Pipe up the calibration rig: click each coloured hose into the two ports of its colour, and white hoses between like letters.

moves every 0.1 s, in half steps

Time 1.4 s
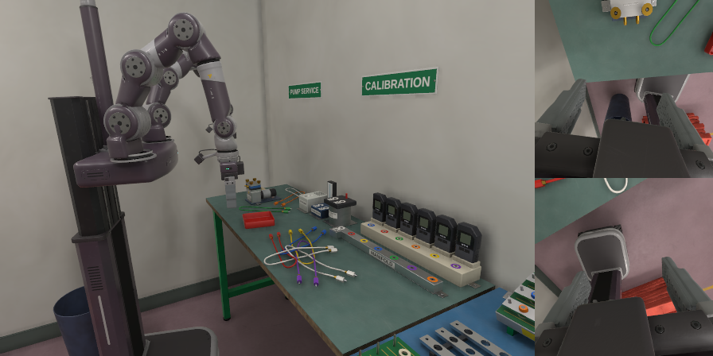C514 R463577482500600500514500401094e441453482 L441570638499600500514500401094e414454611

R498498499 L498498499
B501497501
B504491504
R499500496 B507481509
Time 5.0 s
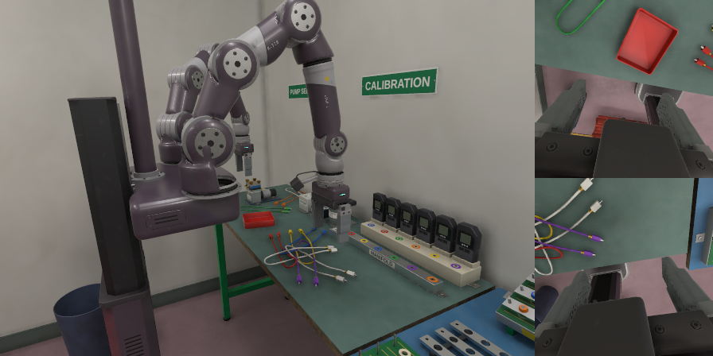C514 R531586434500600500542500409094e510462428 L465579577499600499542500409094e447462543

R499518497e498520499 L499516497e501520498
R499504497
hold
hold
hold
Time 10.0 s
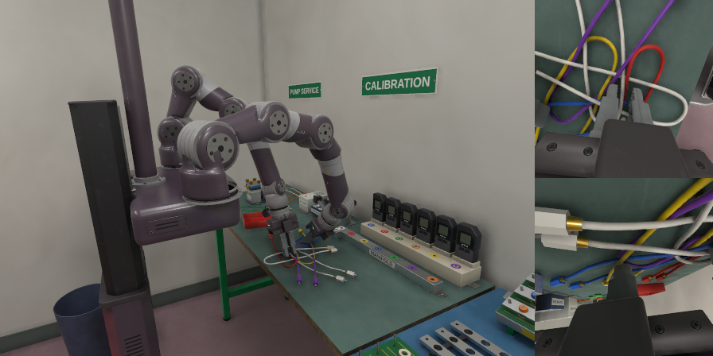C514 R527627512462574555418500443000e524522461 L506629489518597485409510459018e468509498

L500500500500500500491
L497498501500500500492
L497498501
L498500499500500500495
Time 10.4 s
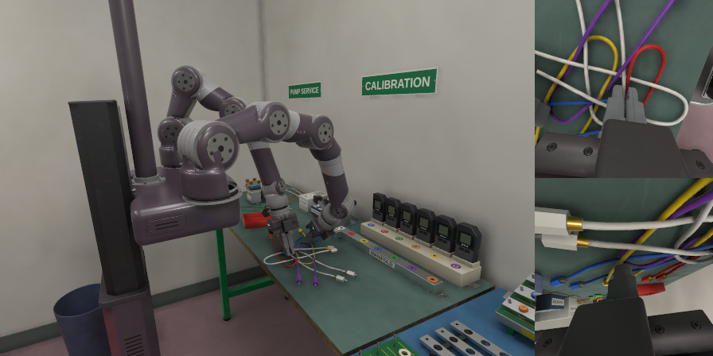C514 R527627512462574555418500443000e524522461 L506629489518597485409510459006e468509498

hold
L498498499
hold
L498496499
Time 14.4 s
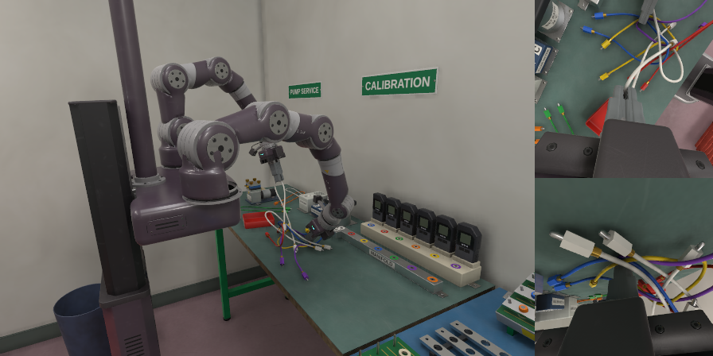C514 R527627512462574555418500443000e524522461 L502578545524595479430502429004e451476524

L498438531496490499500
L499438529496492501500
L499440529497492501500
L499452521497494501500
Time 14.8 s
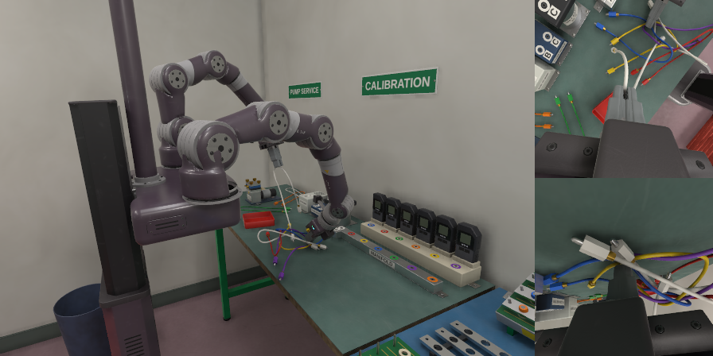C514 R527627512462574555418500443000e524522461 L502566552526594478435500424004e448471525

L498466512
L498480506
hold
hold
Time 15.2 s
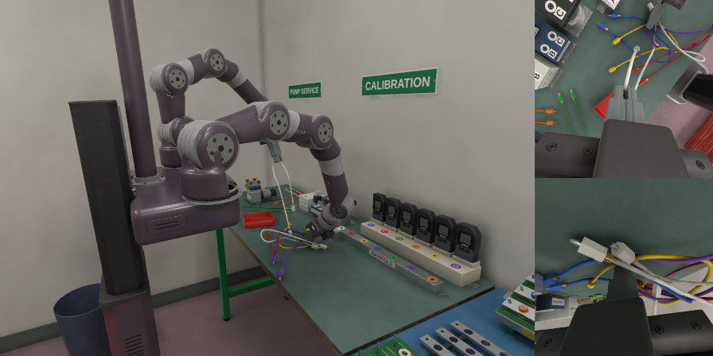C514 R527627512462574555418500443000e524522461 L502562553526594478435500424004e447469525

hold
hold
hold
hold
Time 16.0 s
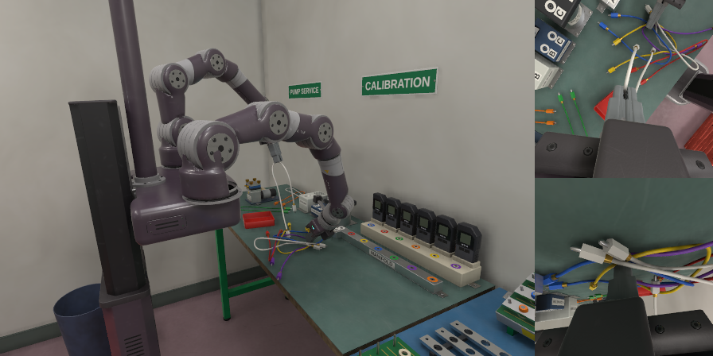C514 R527627512462574555418500443000e524522461 L502563553525594478435500424004e447469525

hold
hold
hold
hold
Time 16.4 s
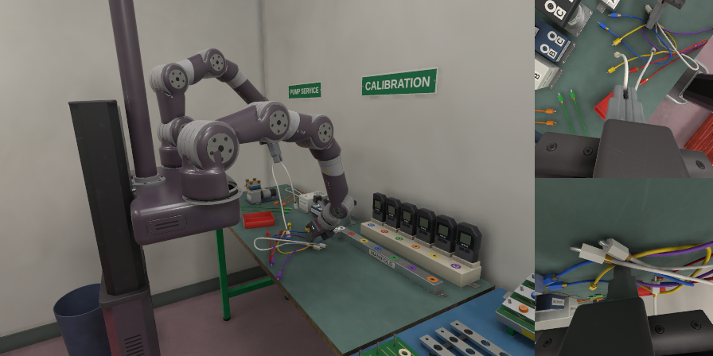C514 R527627512462574555418500443000e524522461 L502563553525594478435500424004e447469525

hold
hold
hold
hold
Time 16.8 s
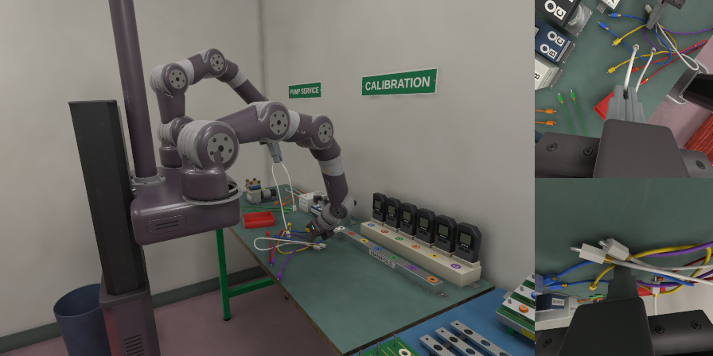C514 R527627512462574555418500443000e524522461 L502563553525594478435500424004e447469525

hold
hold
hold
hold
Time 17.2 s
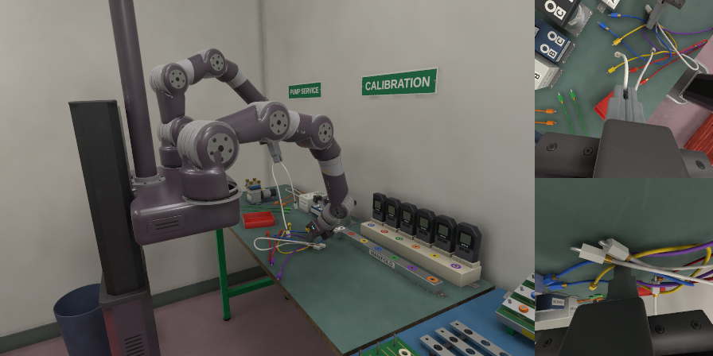C514 R527627512462574555418500443000e524522461 L502563553525594478435500424004e447469525

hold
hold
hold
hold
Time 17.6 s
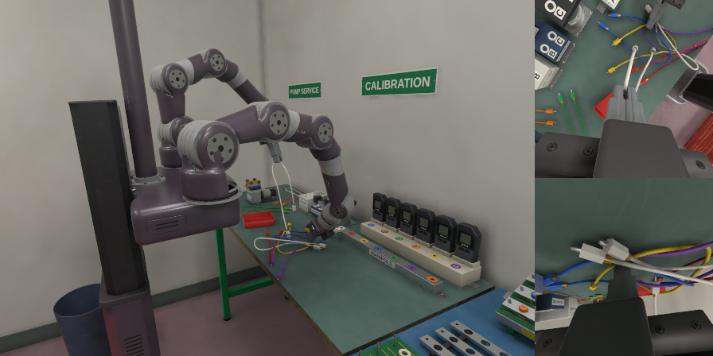C514 R527627512462574555418500443000e524522461 L502563553525594478435500424004e447469525

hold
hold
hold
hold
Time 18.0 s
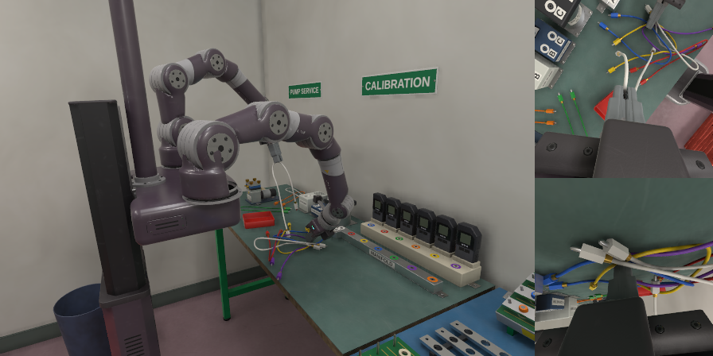C514 R527627512462574555418500443000e524522461 L502563553525594478435500424004e447469525

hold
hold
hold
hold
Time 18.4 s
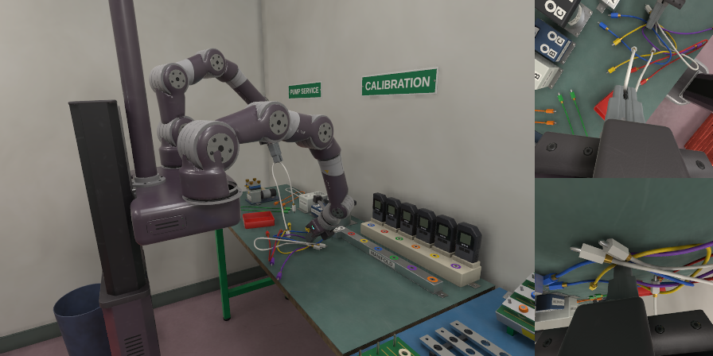C514 R527627512462574555418500443000e524522461 L502563553525594478435500424004e447469525

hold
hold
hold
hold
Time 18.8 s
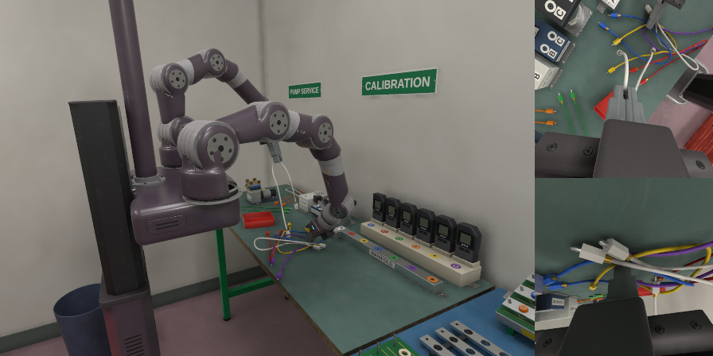C514 R527627512462574555418500443000e524522461 L502563553525594478435500424004e447469525

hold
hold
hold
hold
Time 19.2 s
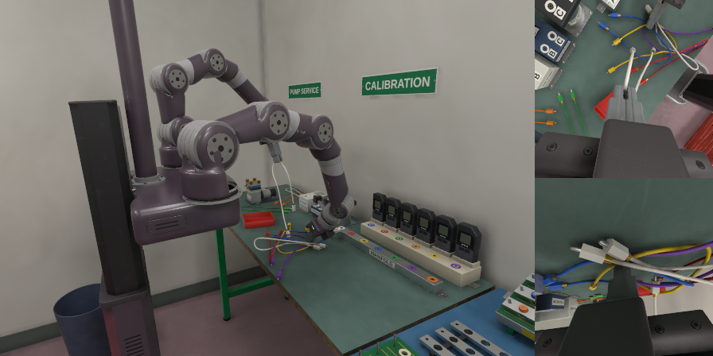C514 R527627512462574555418500443000e524522461 L502563553525594478435500424004e447469525

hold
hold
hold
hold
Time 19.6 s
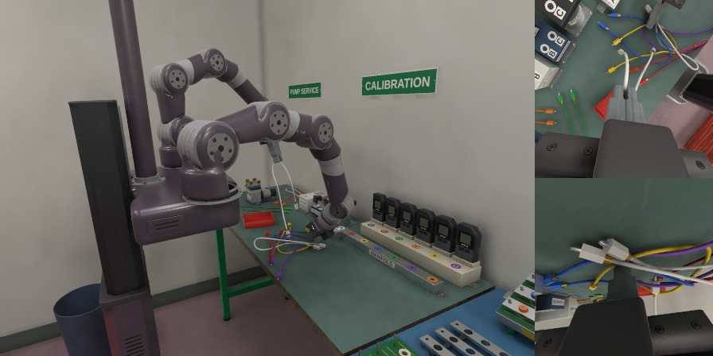C514 R527627512462574555418500443000e524522461 L502563553525594478435500424004e447469525

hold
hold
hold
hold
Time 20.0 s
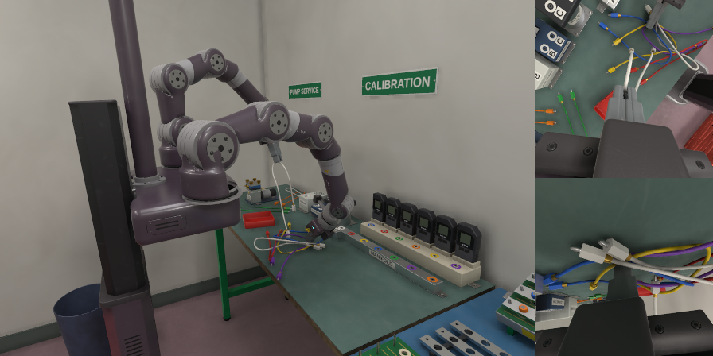C514 R527627512462574555418500443000e524522461 L502563553525594478435500424004e447469525

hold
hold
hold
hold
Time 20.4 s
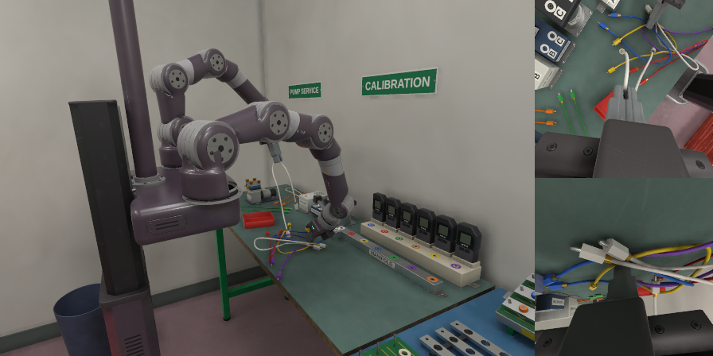C514 R527627512462574555418500443000e524522461 L502563553525594478435500424004e447469525

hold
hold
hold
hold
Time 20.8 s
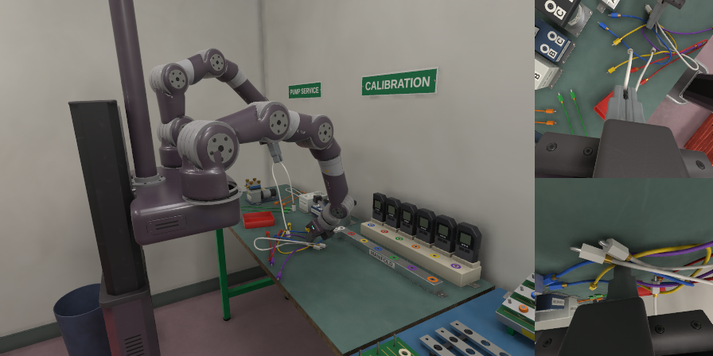C514 R527627512462574555418500443000e524522461 L502563553525594478435500424004e447469525

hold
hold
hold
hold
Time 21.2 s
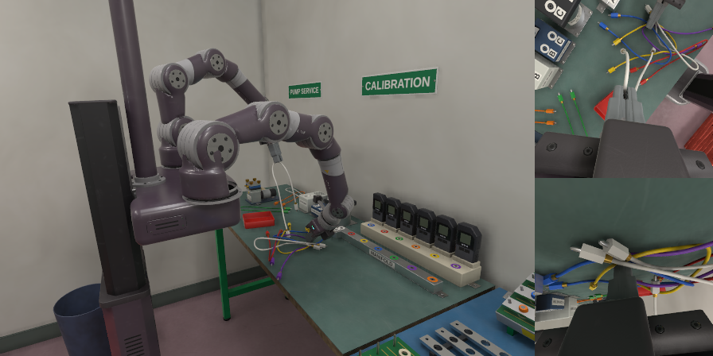C514 R527627512462574555418500443000e524522461 L502563553525594478435500424004e447469525

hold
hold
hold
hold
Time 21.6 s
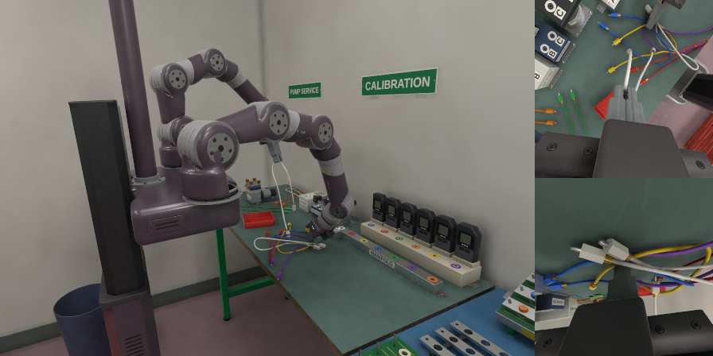C514 R527627512462574555418500443000e524522461 L502563553525594478435500424004e447469525

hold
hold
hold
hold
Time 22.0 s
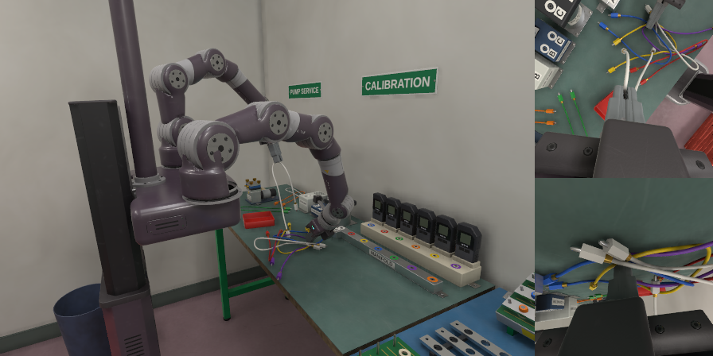C514 R527627512462574555418500443000e524522461 L502563553525594478435500424004e447469525

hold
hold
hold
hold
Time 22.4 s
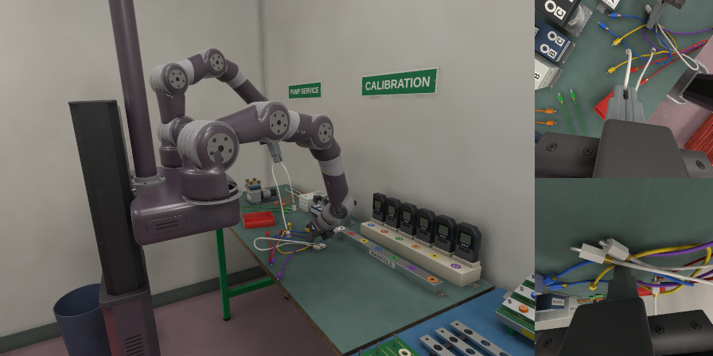C514 R527627512462574555418500443000e524522461 L502563553525594478435500424004e447469525

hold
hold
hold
L501480496
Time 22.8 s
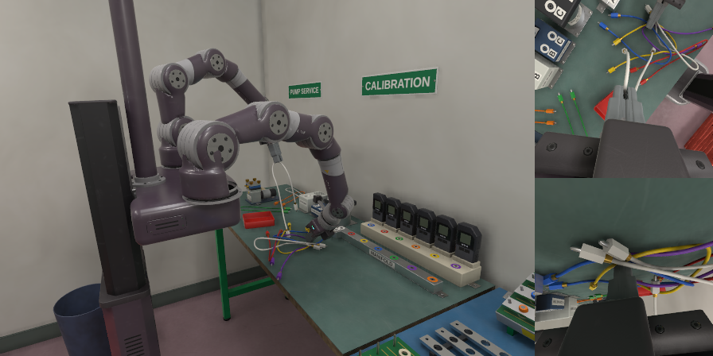C514 R527627512462574555418500443000e524522461 L502562553525594478435500424004e447469525

L507460492
L511442485
L516430482
L519426479
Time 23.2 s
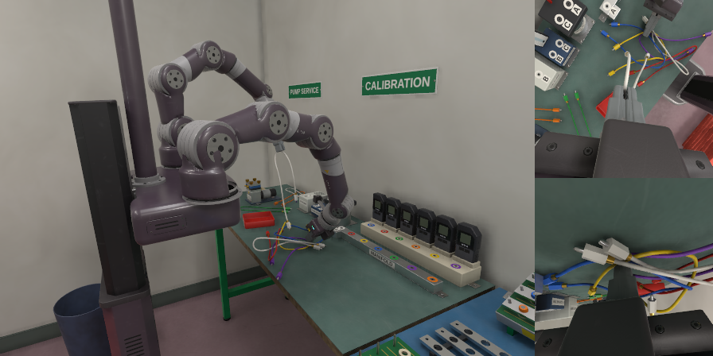C514 R527627512462574555418500443000e524522461 L505549551526594478435500424004e445464521

R496498499 L521430475498500499500
R497476497 L518446478
R497448491 L511462485
R500430462498492493500 L503478490
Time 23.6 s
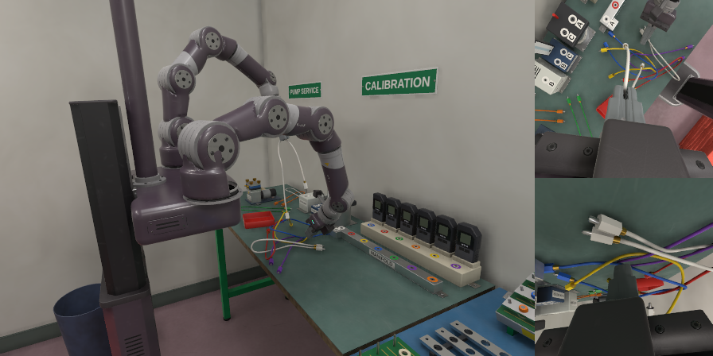C514 R527620510462575555418501443000e524517460 L509539547526594478435500424004e446454520

R501426427497482489500
R503432402496474486500
R504440392494470485500
R506444386493468483500 L501500498
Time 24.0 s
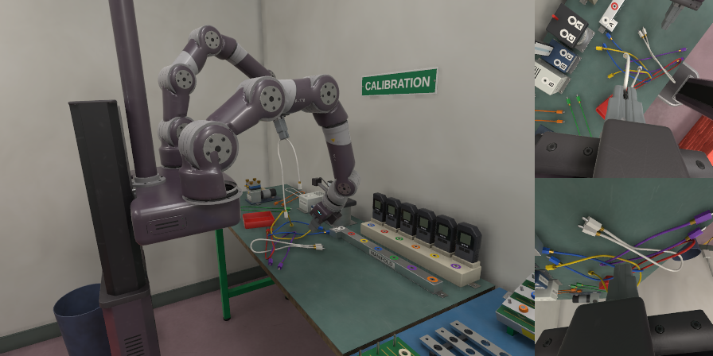C514 R528606490462581546430508429000e525498451 L509539547526594477435499424004e446453520

R505448388492466480500
R507448389490462480500
R507450389490462480500
R507450389490460478500
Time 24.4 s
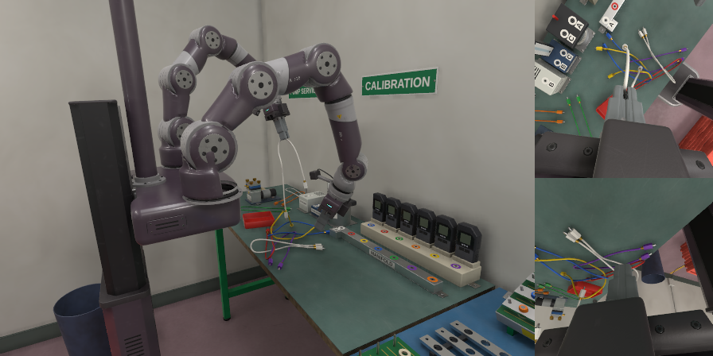C514 R529595466466589531453512413000e523483438 L509539547526594477435499424004e447453520

R507450389490460478500
R508448387490460478500
R509450389490460478500
R509448389491460476500
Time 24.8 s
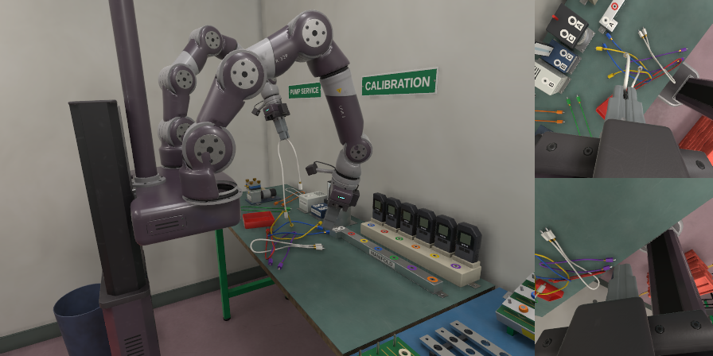C514 R531584442475595517482513402000e516469427 L509539547526594477435499424004e447453520

R508448391490462478500
R509448389490462478500
R510448387490462480500
R511448388492466480500
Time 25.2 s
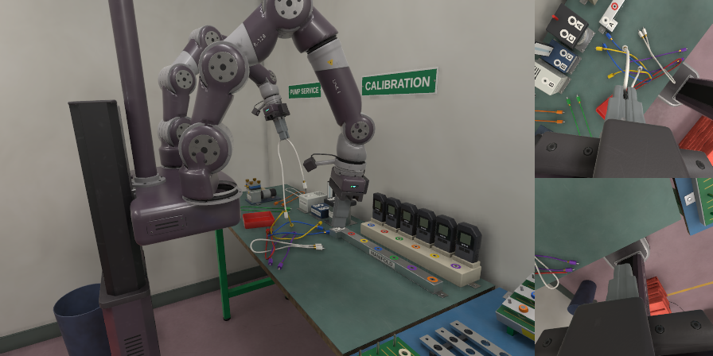C514 R534573419488599507511509401000e505458415 L509539547526594477435500424004e447453520

R511448388491468482500
R510448387491472482500
R508448391492474485500
R506456411493482489500
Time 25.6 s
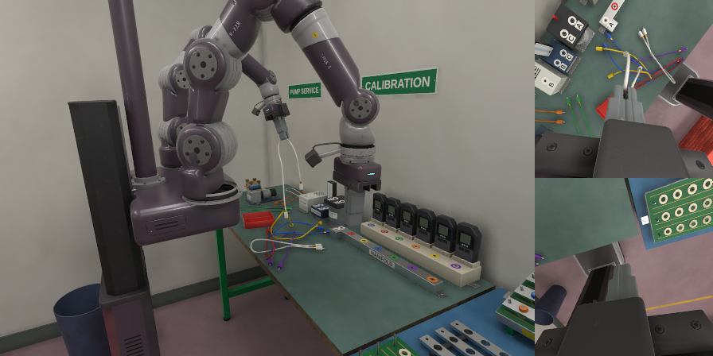C514 R536562396499600502531502405000e494452406 L509539547526594477435500424004e447453520

R503468438
R502484467496498499500
R500494487
hold
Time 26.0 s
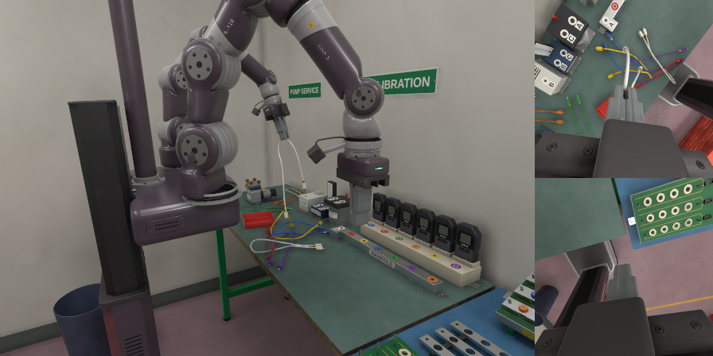C514 R536560390500600500533500405000e492451404 L509539547526594478435500424004e447453520

hold
hold
hold
Re500502500 L498496499e502492501
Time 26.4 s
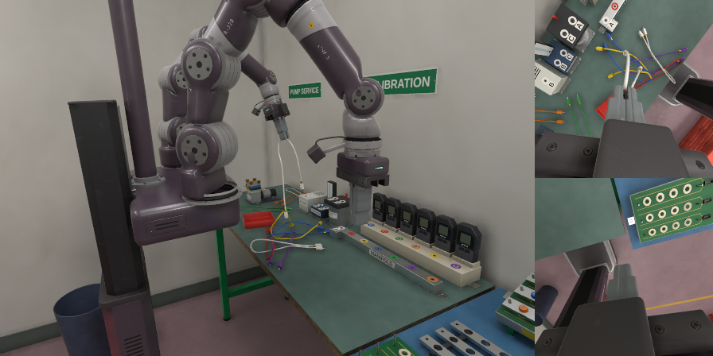C514 R536560390500600500533500405000e492451404 L509539547526594478435500424004e447453520

Le500492500
L496498501
hold
hold
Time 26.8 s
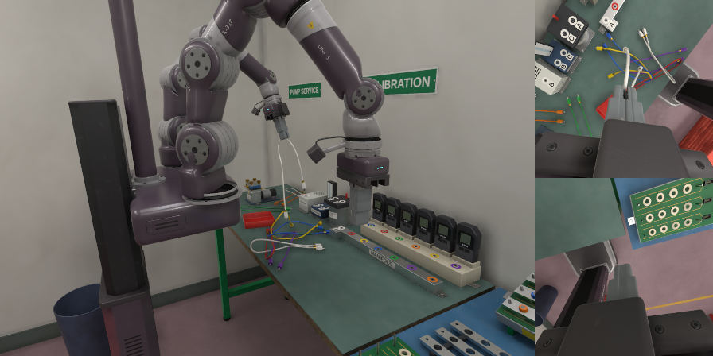C514 R536560390500600500533500405000e491451404 L509539547526594478435500424004e447452520

hold
hold
hold
hold
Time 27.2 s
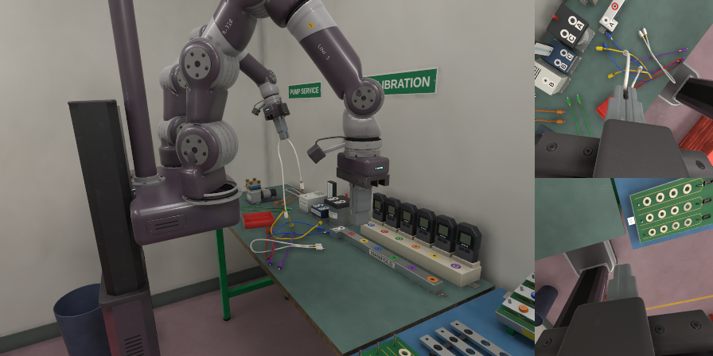C514 R536560390500600500533500405000e491451404 L509539547526594478435500424004e447452520

hold
hold
hold
hold
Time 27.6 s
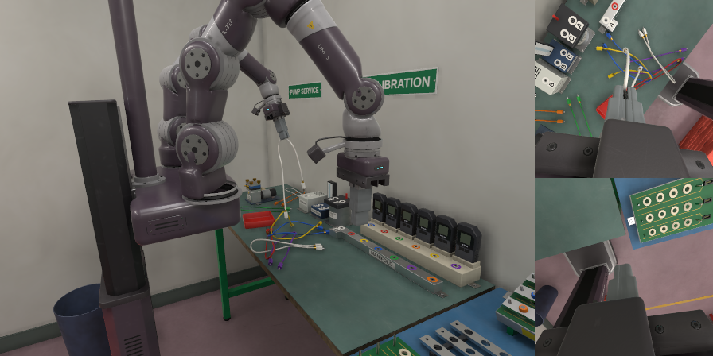C514 R536560390500600500533500405000e491451404 L509539547526594478435500424004e447452520

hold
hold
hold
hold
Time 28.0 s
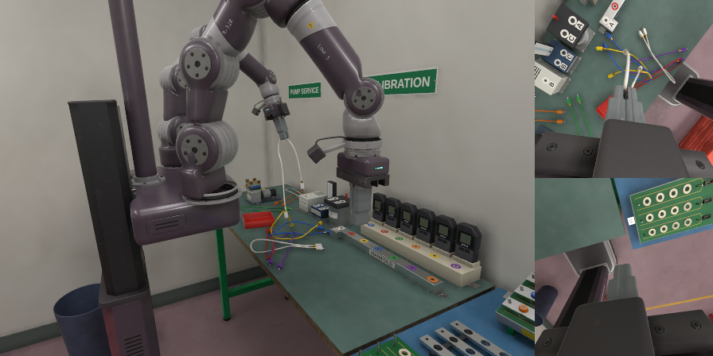C514 R536560390500600500533500405000e491451404 L509539547526594478435500424004e447452520

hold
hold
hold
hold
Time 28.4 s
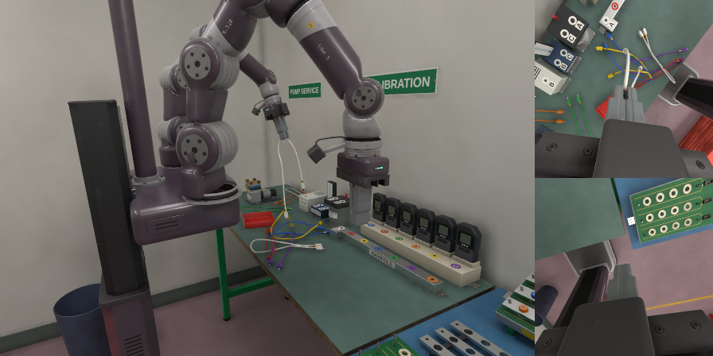C514 R536560390500600500533500405000e491451404 L509539547526594478435500424004e447452520

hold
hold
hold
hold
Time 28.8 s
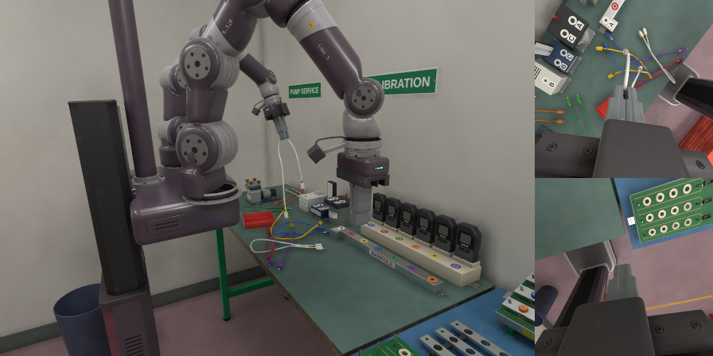C514 R536560390500600500533500405000e491451404 L509539547526594478435500424004e447452520

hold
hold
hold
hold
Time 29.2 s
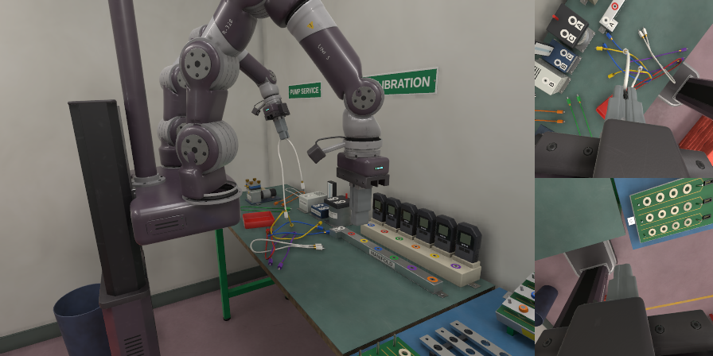C514 R536560390500600500533500405000e491451404 L509539547526594478435500424004e447452520

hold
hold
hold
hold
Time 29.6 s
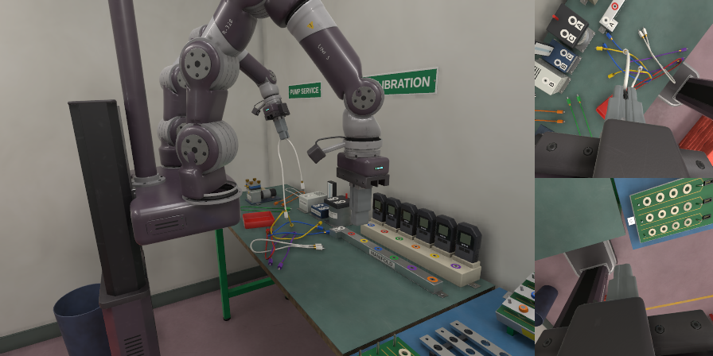C514 R536560390500600500533500405000e491451404 L509539547526594478435500424004e447452520

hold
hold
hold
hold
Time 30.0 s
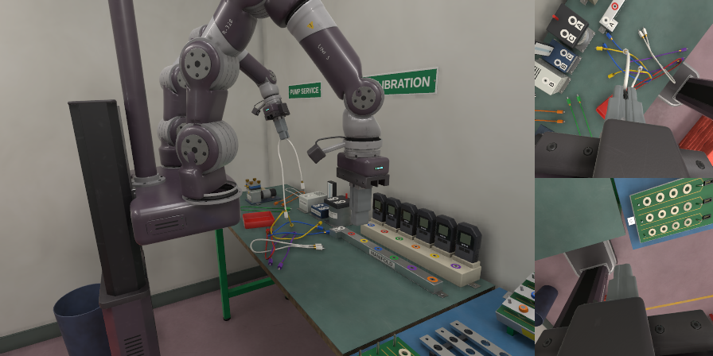C514 R536560390500600500533500405000e491451404 L509539547526594478435500424004e447452520

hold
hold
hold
L501510490
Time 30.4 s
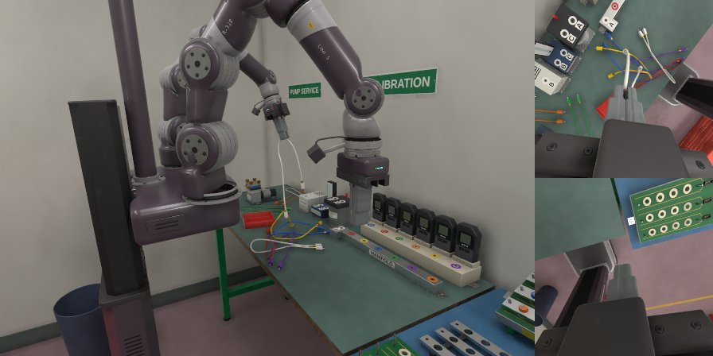C514 R536560390500600500533500405000e491451404 L509539547526594478435500424004e447452520

L506524477500498500500
L510534463500496500500
L513540454501494498500
L517538447501494498500
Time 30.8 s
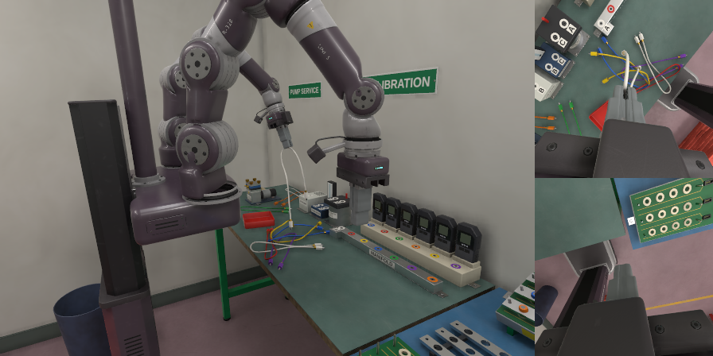C514 R536560390500600500532500405000e491451404 L512547538526594479438500422004e449453518

L519532443500494500500
L520524439500494500500
L521516435498494499500
L524506434498494499500
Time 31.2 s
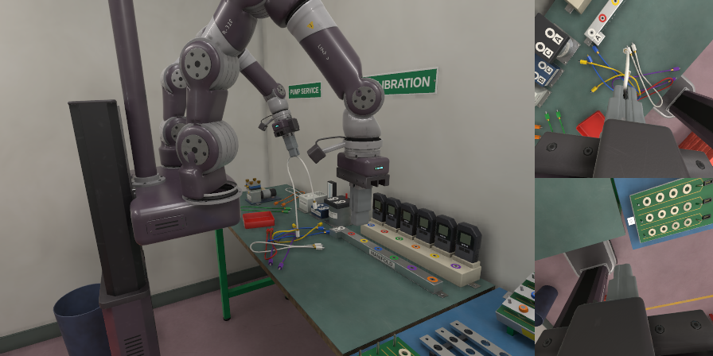C514 R536560390500600500533500405000e491451404 L518552524527594480441500419004e452454514

L526500435499492497500
L527496435499492497500
L529492436498494499500
L531488437498494499500
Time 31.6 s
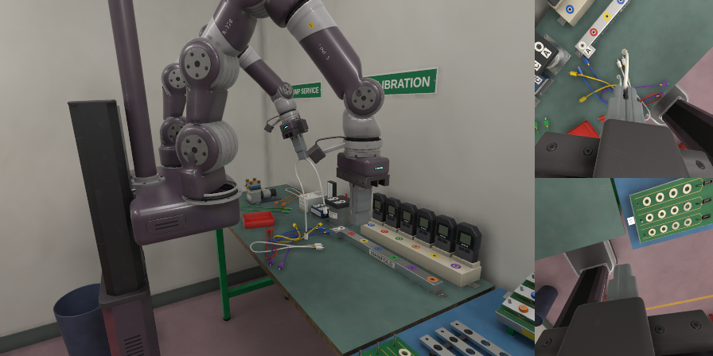C514 R536560390500600500533500405000e491451404 L524552511528594482446500416004e454454508

R497498501 L531488437498494499500
L533486437498496499500
L531484443498496499500
L525486456
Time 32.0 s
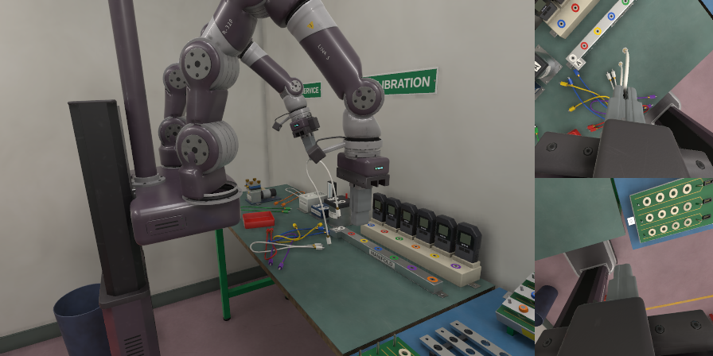C514 R536560390500600500533500405000e491451404 L532549498529594483449500414004e458455503

L516488470499498497500
L508492484
hold
L497498501500500500500
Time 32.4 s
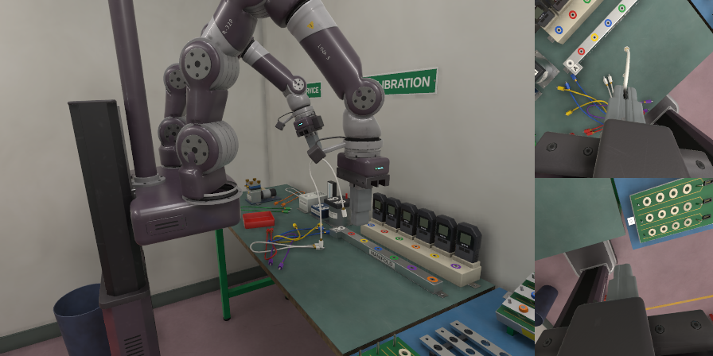C514 R536560390500600500533500405000e491451404 L534549494530594482449500414004e459455501

hold
hold
hold
hold
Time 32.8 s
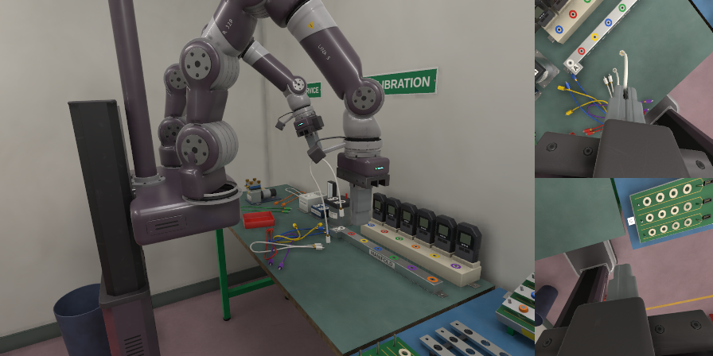C514 R536560390500600500533500405000e491451404 L534549494529594483449500414004e459455501

L495498503
hold
hold
hold
